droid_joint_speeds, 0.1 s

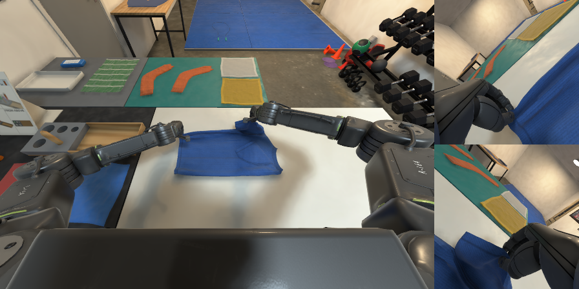R joints 71 43 -94 95 29 -55 76, 607 -172 96, 14 0 -99, 99 0 14, 0, tips 14 36 102, 18 49 104, 4 49 104, -11 46 102, -23 48 92. L joints 50 46 -77 101 14 -58 73, 562 177 47, 17 0 -99, -99 0 -17, 0, tips 13 -37 102, 17 -49 105, 3 -47 104, -11 -44 102, -24 -45 92. Torso joints 764. Base. Head 0 57. Camera 125 0 621, 55 0 -84, 0 -100 0

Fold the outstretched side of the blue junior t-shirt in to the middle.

[0.01, 0.18, -0.03, 0.41, -0.23, -0.18, 0.22, 1.00, 0.000, 0.000, 0.000, 0.000, 0.000, 0.000, 0.000, 0.000, 0.000, 0.000, 0.000, 0.000, 0.000, 0.000, 0.000, -0.12, 0.07, 0.03, 0.15, -0.32, -0.01, 0.17, 1.00, 0.000, 0.000, 0.000, 0.000, 0.000, 0.000, 0.000, 0.000, 0.000, 0.000, 0.000, 0.000, 0.000, 0.000, 0.000, 0.001, 0.000, 0.000, 0.00, 0.00, 0.00]
